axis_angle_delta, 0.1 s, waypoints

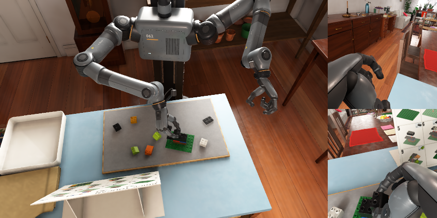R 555 107 99, 8 64 -77, 96 -25 -10, 14, tips 16 24 123, 25 66 125, 6 45 64, -14 42 56. L 501 439 241, 56 -37 -74, -56 -83 0, 26, tips 17 -17 107, 27 -75 109, 6 -44 74, -13 -40 67. Base. Camera 1116 147 1029, -59 -10 -80, -12 99 -3

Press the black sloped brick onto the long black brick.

right position: -0.2 0.0 -0.8; rotation: -0.61 0.40 -0.69 2.6; gripper: 0.0; thumb: 0.4 1.7 -0.4; index: -0.1 -1.6 -0.5; middle: 0.0 -0.1 0.1; ring: 0.0 0.0 0.0
left position: 0.0 0.0 0.0; rotation: 0.21 0.93 -0.31 0.1; gripper: 2.6; thumb: 0.0 0.0 0.0; index: 0.0 -0.1 0.0; middle: 0.0 0.0 0.0; ring: 0.0 0.0 -0.1
base: 0.0 0.0 0.0
